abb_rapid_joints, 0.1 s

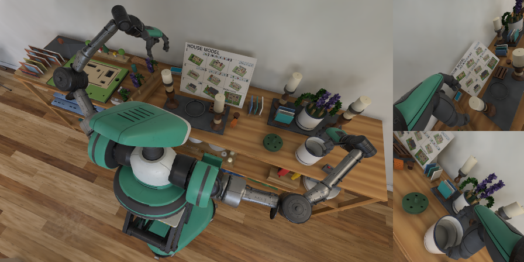R joints 143 93 -113 66 108 -78 -46, 454 -638 967, 1 0 -100, 94 33 1, 75, tips 15 2 124, 24 92 126, 6 92 125, -10 40 66, -22 39 60. L joints 146 51 -88 94 106 -89 25, 492 173 1218, 0 0 -100, -92 40 0, 64, tips 14 -7 125, 24 -86 126, 7 -86 125, -10 -40 66, -21 -39 60. Torso joints 172. Base. Camera -127 -265 1815, 45 20 -87, 37 -93 -2
T_ROB_R: MoveAbsJ [142.9,92.6,-113.3,65.9,108.2,-78.5,-46.2], vmax, fine, tool0;
T_ROB_R: g_MoveTo 74.5;
T_ROB_R: Set_thumb [15.0,2.2,124.3];
T_ROB_R: Set_index [23.8,91.6,125.7];
T_ROB_R: Set_middle [6.1,91.8,125.1];
T_ROB_R: Set_ring [-10.1,40.1,66.1];
T_ROB_R: Set_little [-21.5,38.8,59.9];
T_ROB_L: MoveAbsJ [146.1,51.1,-87.8,94.0,106.2,-88.9,24.7], vmax, fine, tool0;
T_ROB_L: g_MoveTo 64.1;
T_ROB_L: Set_thumb [14.4,-6.7,124.6];
T_ROB_L: Set_index [23.8,-85.8,125.7];
T_ROB_L: Set_middle [6.7,-85.9,125.2];
T_ROB_L: Set_ring [-9.8,-39.8,65.9];
T_ROB_L: Set_little [-21.4,-39.3,59.7];
Set_torso [171.7];
Set_base [0.0,0.0,0.0];

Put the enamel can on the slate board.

T_ROB_R: g_MoveTo 96.0;
T_ROB_R: Set_thumb [15.0,-14.9,120.8];
T_ROB_R: Set_index [23.3,110.7,118.6];
T_ROB_R: Set_middle [5.6,105.3,121.6];
T_ROB_R: Set_ring [-10.6,44.1,83.1];
T_ROB_R: Set_little [-20.5,38.8,67.9];
T_ROB_L: g_MoveTo 64.2;
T_ROB_L: Set_thumb [14.5,-6.8,124.6];
T_ROB_L: Set_index [23.7,-86.0,125.7];
T_ROB_L: Set_middle [6.6,-86.1,125.2];
T_ROB_L: Set_ring [-9.8,-39.9,66.1];
T_ROB_L: Set_little [-21.2,-39.4,59.5];
Set_base [0.1,0.0,0.0];
